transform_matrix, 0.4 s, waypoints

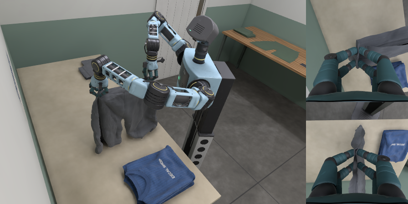R 303 -60 421, -2 4 -100, -47 88 4, 0, tips 18 -9 128, 19 7 127, -19 7 128, -19 -8 128. L 590 95 421, 13 -26 -96, -97 -21 -8, 0, tips 19 9 128, 19 -6 127, -19 -8 128, -19 7 128. Base. Camera 446 1020 1148, -13 -76 -64, -99 7 12
right matrix: -0.882 -0.471 -0.022 0.303 -0.471 0.881 0.039 -0.060 0.001 0.045 -0.999 0.421; gripper: 0.000; thumb: 0.018 -0.009 0.128; index: 0.019 0.007 0.127; middle: -0.019 0.007 0.128; ring: -0.019 -0.008 0.128
left matrix: 0.183 -0.974 0.130 0.590 -0.943 -0.212 -0.257 0.095 0.278 -0.075 -0.958 0.421; gripper: 0.000; thumb: 0.019 0.009 0.128; index: 0.019 -0.006 0.127; middle: -0.019 -0.008 0.128; ring: -0.019 0.007 0.128
base: 0.000 0.000 0.000

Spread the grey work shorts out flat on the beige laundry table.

right matrix: -0.881 -0.472 -0.037 0.322 -0.474 0.878 0.072 -0.098 -0.002 0.081 -0.997 0.374; thumb: 0.018 0.016 0.112; index: 0.019 -0.027 0.099; middle: -0.019 -0.029 0.098; ring: -0.019 0.029 0.098
left matrix: 0.205 -0.960 0.190 0.611 -0.901 -0.261 -0.347 0.057 0.383 -0.100 -0.918 0.375; thumb: 0.018 -0.017 0.112; index: 0.019 0.028 0.100; middle: -0.019 0.028 0.099; ring: -0.019 -0.029 0.099
